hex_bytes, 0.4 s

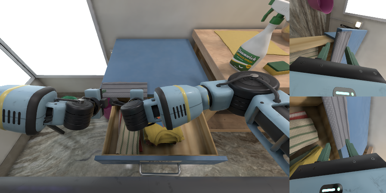R -30 420 325, 0 61 79, 0 -79 61, 48. L -194 422 325, 0 62 78, -1 -78 62, 49. Base. Head 0 52. Camera 570, 0 79 62, 100 0 0

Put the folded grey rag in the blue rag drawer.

7FD7768F878E7FA7F986A8027798F578C7FE7FD87B800800800800800
